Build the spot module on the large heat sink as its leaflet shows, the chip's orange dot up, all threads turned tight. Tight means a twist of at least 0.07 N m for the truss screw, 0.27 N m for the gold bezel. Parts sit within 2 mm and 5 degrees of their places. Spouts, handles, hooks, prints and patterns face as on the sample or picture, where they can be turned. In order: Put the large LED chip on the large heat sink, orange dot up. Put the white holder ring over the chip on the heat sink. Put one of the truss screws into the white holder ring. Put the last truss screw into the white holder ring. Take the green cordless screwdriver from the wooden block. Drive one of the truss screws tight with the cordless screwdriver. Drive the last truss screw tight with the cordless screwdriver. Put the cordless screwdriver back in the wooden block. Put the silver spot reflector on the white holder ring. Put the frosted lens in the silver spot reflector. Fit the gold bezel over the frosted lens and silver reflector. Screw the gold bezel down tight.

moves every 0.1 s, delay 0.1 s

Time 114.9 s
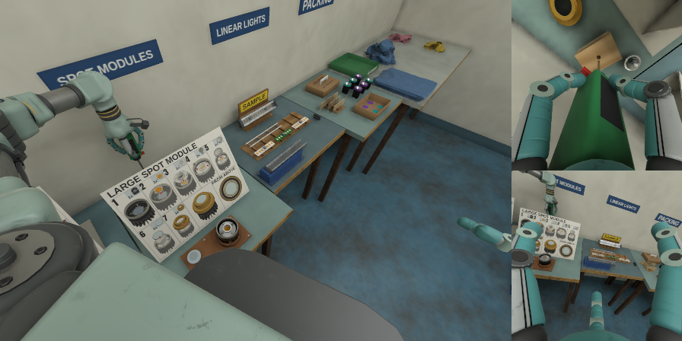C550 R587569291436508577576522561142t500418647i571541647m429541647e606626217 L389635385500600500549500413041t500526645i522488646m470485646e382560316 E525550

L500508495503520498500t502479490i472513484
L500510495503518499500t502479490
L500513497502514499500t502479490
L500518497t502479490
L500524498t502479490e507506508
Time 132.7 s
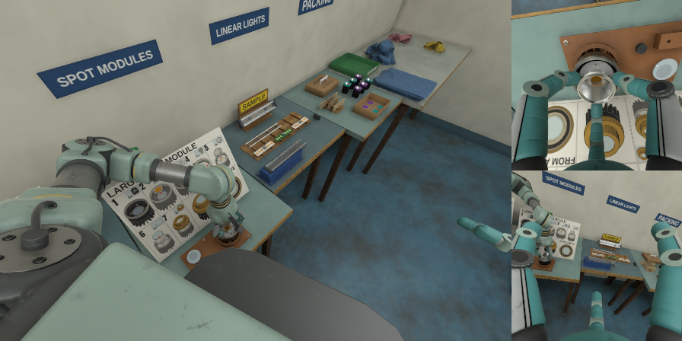C550 R587569291436508577576522561142t500418647i571541647m429541647e606626218 L474667330499600500464500407050t500532647i528484647m471483647e406588329 E525550

hold
Lt500502500
Lt500502500i501499500
hold
Li501500500
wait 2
L500495499
L499491498
L495485495
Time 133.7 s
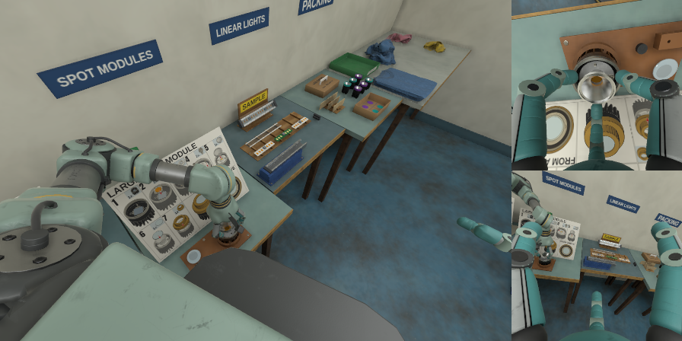C550 R587569291436508577576522561142t500418647i571541647m429541647e606626218 L474667330499600500464500407057t500536647i531482647m469482647e407588329 E525550

L489482491
L477483483
L466488475
L457499468
L452509464
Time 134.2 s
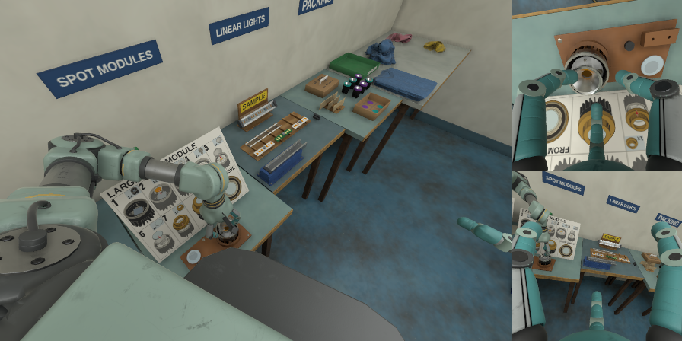C550 R587569291436508577576522561142t500418647i571541647m429541647e605626218 L469661327500600500463500407057t500536647i531482647m469482647e401585327 E525550

L451520463
L453526465
L460528469
L468524475
L479516483
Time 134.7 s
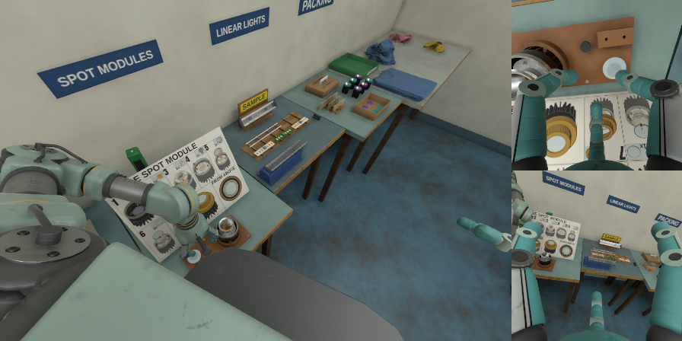C550 R587569291436508577576522561142t500418647i571541647m429541647e606626218 L452668314500600500464500407057t500536647i531482647m469482647e388582316 E525550

L488509490
hold
hold
hold
hold
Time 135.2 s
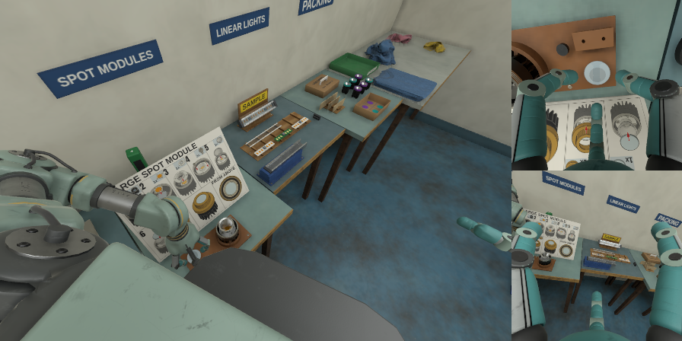C550 R587569291436508577576522561142t500418647i571541647m429541647e606626218 L447673310500600500464500407057t500536647i531482647m469482647e385582313 E525550

L499507499
L499516499
L499525499
L499528499
L500525499
L500519499
